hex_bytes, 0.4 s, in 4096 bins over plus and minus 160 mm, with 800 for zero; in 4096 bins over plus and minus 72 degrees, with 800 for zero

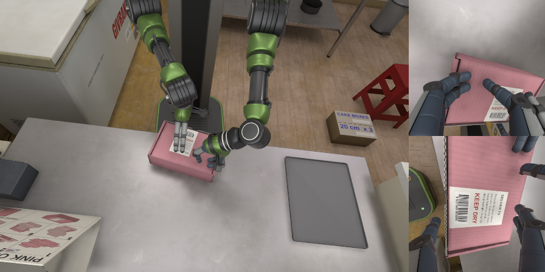R -23 750 455, -2 95 -31, -8 -31 -95, 126, tips 0 -75 145, 12 75 147, -12 74 147. L 63 749 350, -24 97 0, -97 -24 9, 20, tips 0 19 145, 12 -18 146, -12 -18 146. Base. Camera 1624, 7 85 52, 100 -8 0

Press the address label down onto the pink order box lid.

82280486D800800800000800800800800800800800800800800800800800800800C4D800800800800800800800800800800800800
